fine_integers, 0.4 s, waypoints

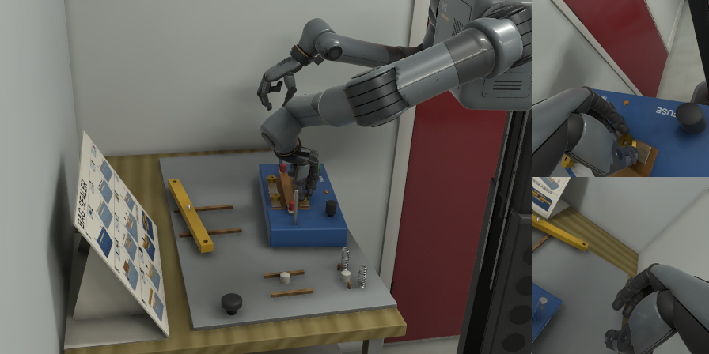R 482 -331 207, 0 0 -100, 100 0 0, 27, tips 17 25 123, 25 68 124, 6 69 124, -13 40 66. L 429 -29 90, 1 0 -100, 54 84 1, 17, tips 23 -30 123, 25 -66 125, 6 -60 124, -14 -43 56. Base. Camera 590 1430 840, -4 -90 -44, -100 3 3
48225,-33133,20696,22241,22130,-38,2688,1729,2519,12303,2549,6850,12432,560,6864,12423,-1311,4023,6623,42854,-2884,9033,8901,30078,97,1650,2315,-2999,12340,2526,-6644,12550,560,-5954,12428,-1360,-4322,5610,0,0,0

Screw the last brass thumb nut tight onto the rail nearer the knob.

47939,-33038,20864,22218,22109,-15,2694,1717,2497,12304,2520,6945,12435,560,6882,12430,-1326,4021,6633,42508,-2654,9374,2713,31207,221,2722,1954,-2502,12291,2527,-6952,12548,560,-6960,12352,-1360,-4072,6110,-9,1,3
